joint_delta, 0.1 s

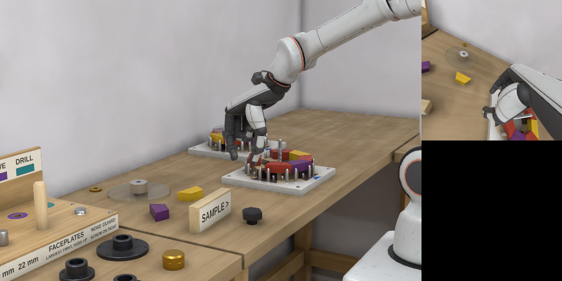R joints 14 -11 126 -3 32 -9, 545 -85 100, 1 7 -100, 96 -27 -1, 26, tips 21 33 177, 22 100 178, 9 62 105, -14 57 93, -31 56 85. Torso joints 398. Base. Camera -227 1308 503, 52 -83 -22, -85 -53 -1

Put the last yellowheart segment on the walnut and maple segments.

R411560448319517668501t500500500i500500500m500500500r500500499l500500500 B500500500
